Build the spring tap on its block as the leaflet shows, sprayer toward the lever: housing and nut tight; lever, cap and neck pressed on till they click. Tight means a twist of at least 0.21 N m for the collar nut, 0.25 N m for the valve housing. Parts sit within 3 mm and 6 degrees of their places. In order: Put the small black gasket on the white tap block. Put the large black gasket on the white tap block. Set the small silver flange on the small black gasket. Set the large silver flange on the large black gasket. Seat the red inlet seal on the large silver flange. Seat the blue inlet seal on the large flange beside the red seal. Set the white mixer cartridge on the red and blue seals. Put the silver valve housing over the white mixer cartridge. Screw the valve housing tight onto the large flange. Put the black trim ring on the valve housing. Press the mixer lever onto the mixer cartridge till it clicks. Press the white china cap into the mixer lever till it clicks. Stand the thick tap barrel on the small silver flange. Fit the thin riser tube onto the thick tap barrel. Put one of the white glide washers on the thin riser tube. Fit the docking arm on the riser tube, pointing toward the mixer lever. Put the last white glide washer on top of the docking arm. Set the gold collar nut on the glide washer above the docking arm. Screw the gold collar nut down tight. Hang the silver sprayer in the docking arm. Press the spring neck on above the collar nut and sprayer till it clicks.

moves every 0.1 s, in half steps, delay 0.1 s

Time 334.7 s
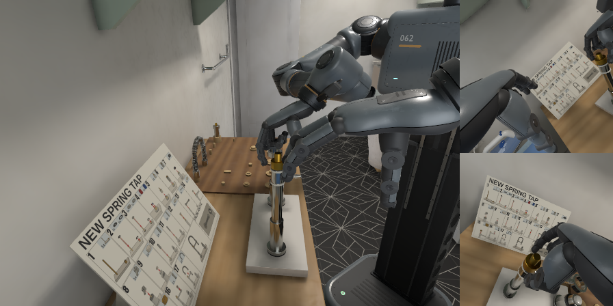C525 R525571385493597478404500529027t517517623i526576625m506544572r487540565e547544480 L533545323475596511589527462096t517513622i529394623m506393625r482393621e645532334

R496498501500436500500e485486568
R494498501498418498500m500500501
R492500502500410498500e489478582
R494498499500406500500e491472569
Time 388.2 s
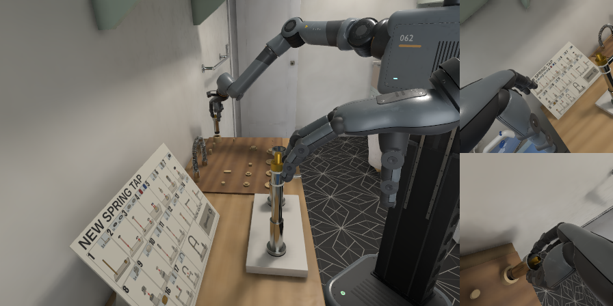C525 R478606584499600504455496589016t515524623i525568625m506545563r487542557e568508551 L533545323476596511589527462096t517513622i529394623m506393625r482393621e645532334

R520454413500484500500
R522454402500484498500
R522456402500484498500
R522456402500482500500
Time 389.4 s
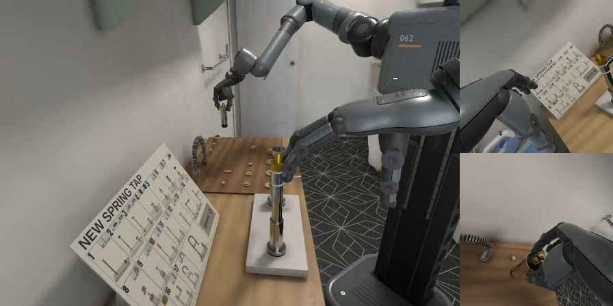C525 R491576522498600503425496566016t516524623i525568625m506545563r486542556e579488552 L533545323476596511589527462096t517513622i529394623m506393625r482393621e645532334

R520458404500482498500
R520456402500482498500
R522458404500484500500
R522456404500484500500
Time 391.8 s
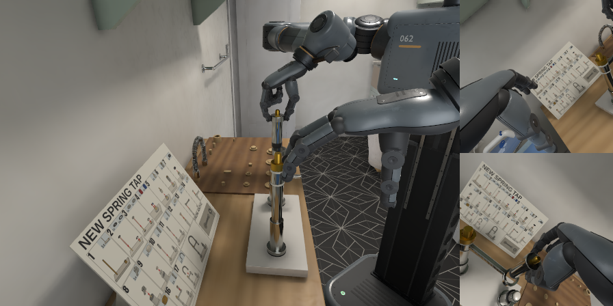C525 R528556419496600501401496510016t517524623i525568625m506545563r486543556e541512507 L533545323476596511589527462096t517513622i529394623m506393625r482393621e645532334

hold
R506500501
R510502500500500498500
hold
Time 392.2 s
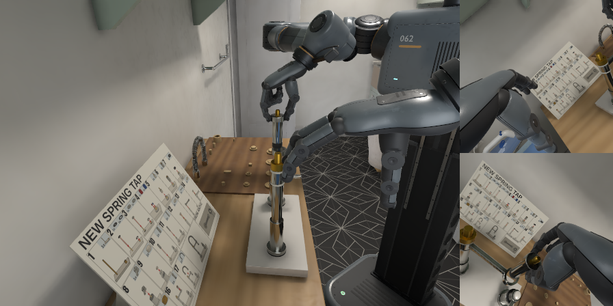C525 R529556419497600501401497510016t517524623i525568625m506545563r486543556e541512507 L533545323476596511589527462096t517513622i529394623m506393625r482393621e645532334

hold
hold
R502508500
R502520502
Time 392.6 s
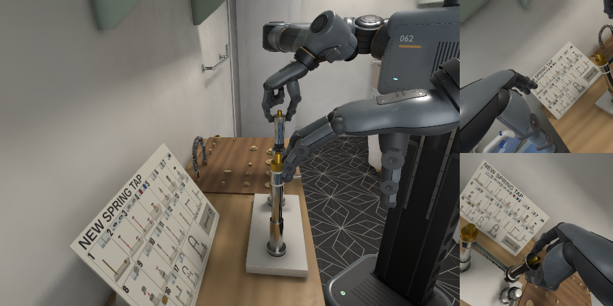C525 R530557419498600501401497510016t517524623i525568625m506545563r486543556e540513507 L533545323476596511589527462096t517513622i529394623m506393625r482393621e645532334

R500538502
R500552500
R500562500
R500566500
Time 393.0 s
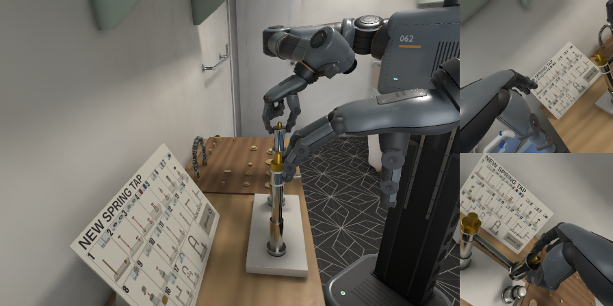C525 R530568419498600501401497510016t517524623i525568625m506545563r486543556e541518507 L533545323476596511589527462096t517513622i529394623m506393625r482393621e645532334

R502552500
R502532500
R500514502
hold
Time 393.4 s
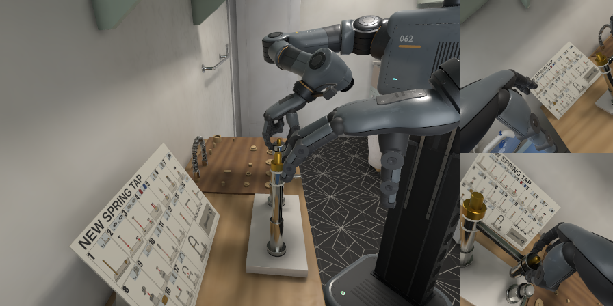C525 R530576419497600501401497510016t517524623i525568625m506545563r486543556e541522507 L533545323476596511589527462096t517513622i529394623m506393625r482393621e645532334

hold
hold
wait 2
R500500500500498500500
R496500501500496500500
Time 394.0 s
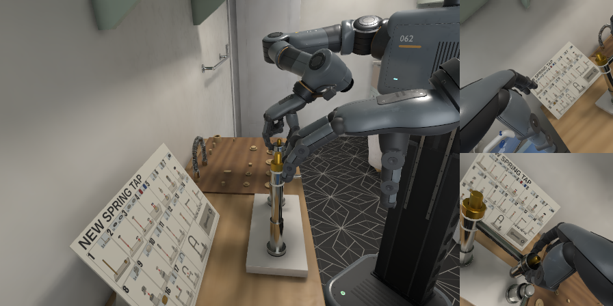C525 R530576419498600501400497509016t517524623i525568625m506545563r486543556e541522507 L533545323476596511589527462096t517513622i529394623m506393625r482393621e645532334

R494500501500496500500e500492502
R494500501500496500500e500492502
Re500496502
hold
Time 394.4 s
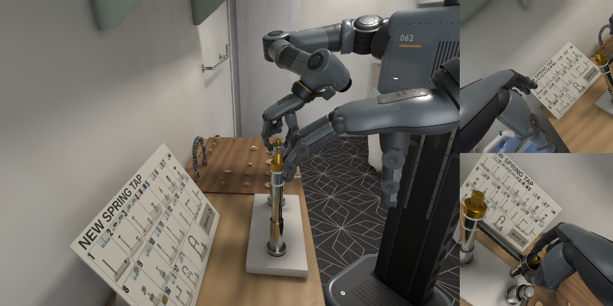C525 R529576419498600501400498506016t517524623i525568625m506545563r486543556e541521508 L534545323475596511589527462096t517513622i529394623m506393625r482393621e645532334

hold
Rt504524493i498477492
Rt501508498i499492498
Rt500499500i500501500
Rt500499500i500501500
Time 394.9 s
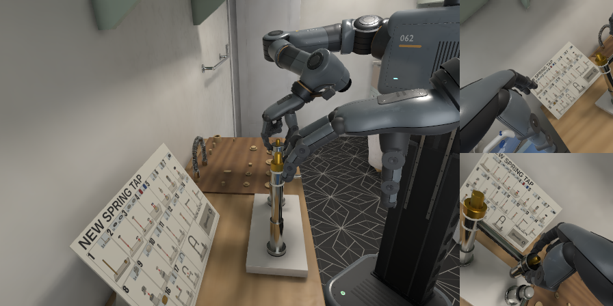C525 R529576419498600501400498507018t516522623i525568625m506545563r486543556e541521508 L533545323475596511589527462096t517513622i529394623m506393625r482393621e645532334

Rt500499500i500502500
Rt501499500i500502500
Rt501495500i501506500m500500502r500499502
Rt501490500i501509500m500499506r500499505
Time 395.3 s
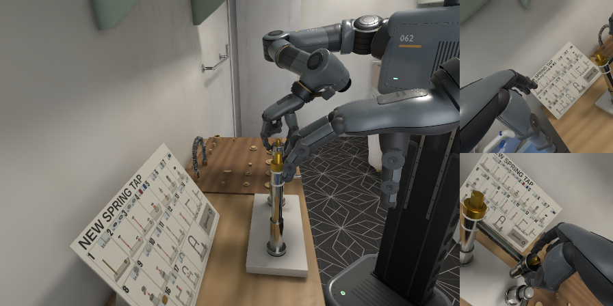C525 R529576419498600501400498507023t516519623i526571625m506545564r486543556e541521508 L533545323475596511589527462096t517513622i529394623m506393625r482393621e645532334

Rt501490500m500498507r500499505
Rt500495500m500499507r500499505
Rt499500500m500500506r500499505
Rt500502500r500499505
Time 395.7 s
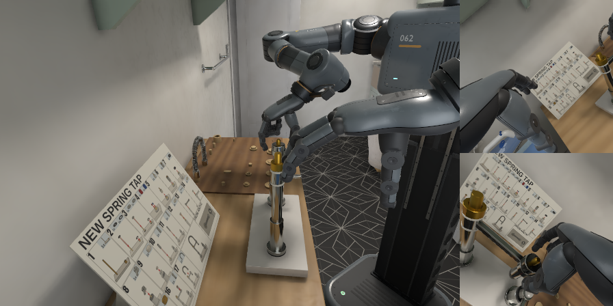C525 R529576419498600501400498507034t517511623i526579625m506543572r487541563e541521508 L533545323476596511589527462096t517513622i529394623m506393625r482393621e645532334

Rt500502500r500499504
hold
hold
hold
Rm500500501
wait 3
R500508500
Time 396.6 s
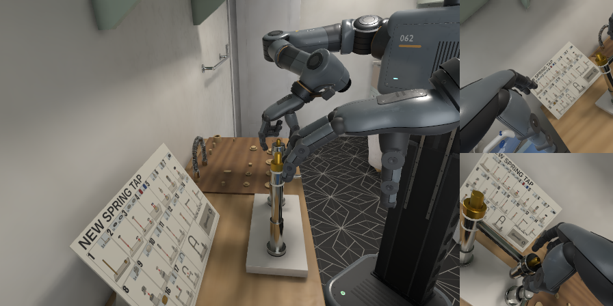C525 R529576419498600501400498507032t517513623i526579625m506544575r487540566e541521508 L533545323476596511589527462096t517513622i529394623m506393625r482393621e645532334

R500514500502498500500
R498514500
R496512501
R494508503
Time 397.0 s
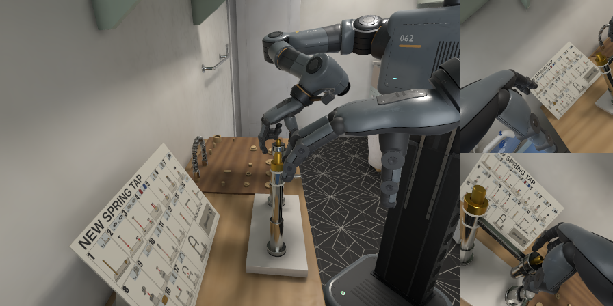C525 R528579419498600502400498506032t517513623i526579625m506544575r487540566e541522508 L533545323476596511589527462096t517513622i529394623m506393625r482393621e645532334

R493502503
hold
hold
hold
R500500498t500502500
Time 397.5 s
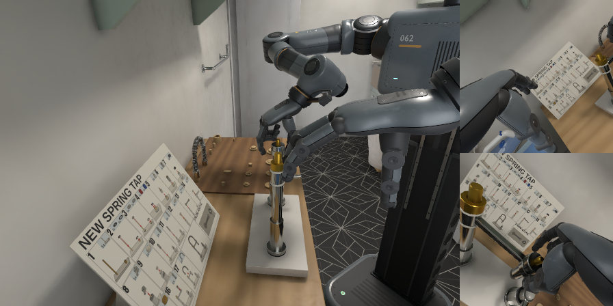C525 R527579419498600502400498506033t517512623i526579625m506544575r487540566e541522508 L533545323475596511589527462096t517513622i529394623m506393625r482393621e645532334

R499502494
R499502494
R499502494
hold
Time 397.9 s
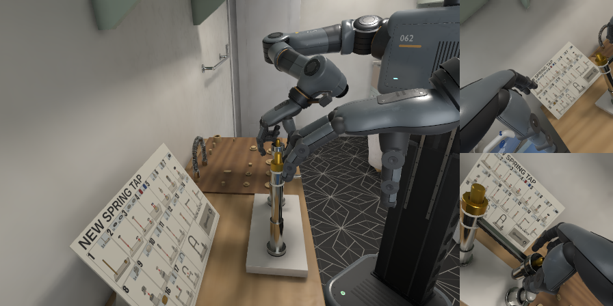C525 R527580418498600502400498506033t516512623i526579625m506544575r487540566e541522507 L533545323475596511589527462096t517513622i529394623m506393625r482393621e645532334

R500500498t501503500
R506496497
R510490498
R508486498t501503500
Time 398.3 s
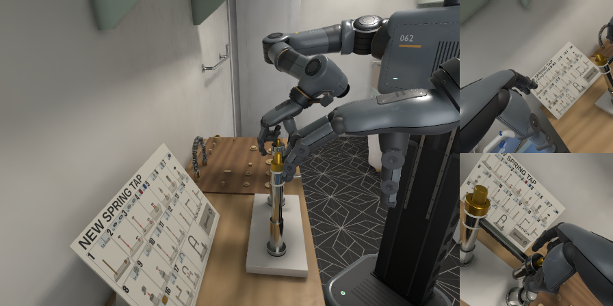C525 R528579418498600502400498506031t517514624i526579625m506544575r487540566e541522507 L533545323476596511589527462096t517513622i529394623m506393625r482393621e645532334

R504482499t500501500
Rt500499500
hold
hold
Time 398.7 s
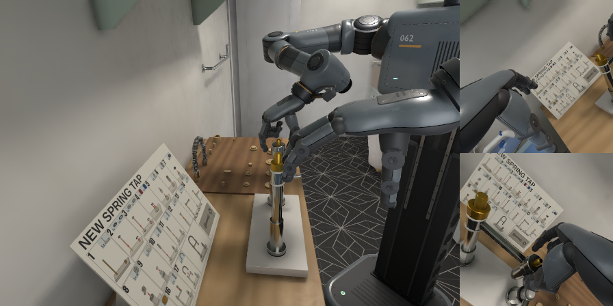C525 R529577418498600502400498506031t517514623i526579625m506544575r487540566e541521507 L533545323475596511589527462096t517513622i529394623m506393625r482393621e645532334

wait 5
R500486502
R501472506
R502466508
R500468508
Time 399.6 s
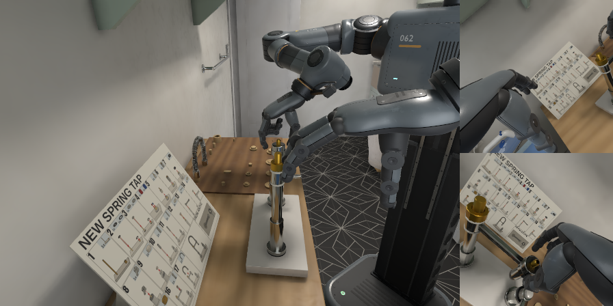C525 R529573418498600502400498506031t517514623i526579625m506544575r487540566e541519508 L533545323476596511589527462096t517513622i529394623m506393625r482393621e645532334

R501482504
R500494500
Re499494496
hold
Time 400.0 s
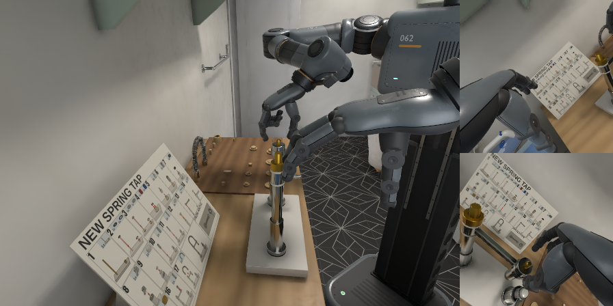C525 R529569419498600502400498506031t517514623i526579625m506544575r487540566e541518508 L533545323475596511589527462096t517513622i529394623m506393625r482393621e645532334

hold
hold
Rt500497501i500504501m500500504
Rt500489501i501511502m500506522
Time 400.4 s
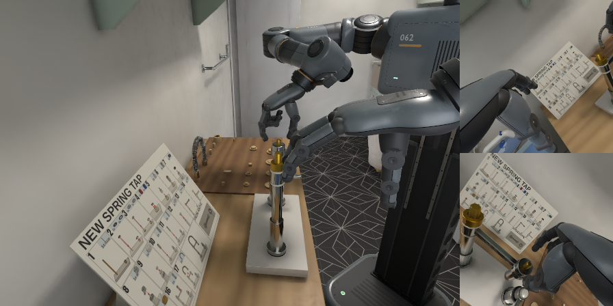C525 R529569419498600502400498506032t517513624i527580625m506543576r487540566e541518508 L533545323476596511589527462096t517513622i529394623m506393625r482393621e645532334

Rt500480500i502520500m500529543
Rt500477498i502520499m500552544
Rt500483497m500553527
Ri501509498m500539508
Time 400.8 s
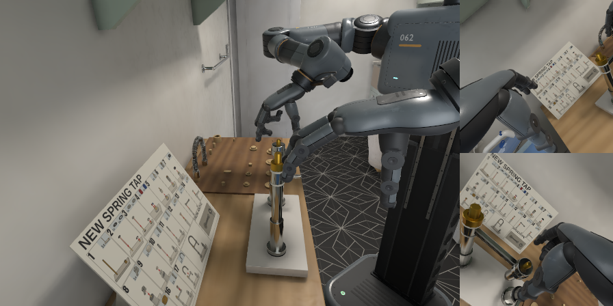C525 R529569419498600502400498506088t517490623i529602625m506588625r487540566e541518508 L533545323476596511589527462096t517513622i529394623m506393625r482393621e645532334

Rm500519500
hold
hold
hold
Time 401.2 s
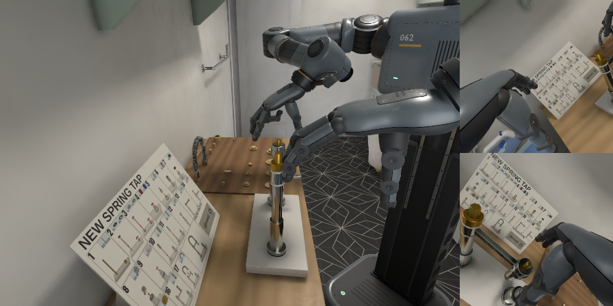C525 R529569419498600502400498506096t517488622i529606623m506606625r487540566e541518508 L533545323476596511589527462096t517513622i529394623m506393625r482393621e645532334

R489496518500500502500t500510502i500497501m500497500
R477494537501502504500t500516502i499492501m500491500
R464492556499502504500t500518501i499488501m500488500
R452492570499502506500t500513500i499487500m500488500
